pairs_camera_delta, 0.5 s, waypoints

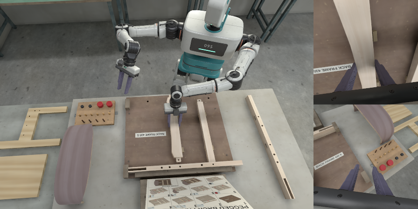R -197 -87 1019, -29 77 57, -81 -51 29, 43. L 110 127 1111, 2 75 67, 100 -6 3, 54. Base. Camera 1911, 0 -48 -88

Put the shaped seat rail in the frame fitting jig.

R: position x=+0 y=+0 z=+0 | L: position x=+7 y=+21 z=+14 rotation rx=-0.4 ry=+0.1 rz=+0.0 grip=-10 | base forward=+0 left=+0 turn_left=+0.0
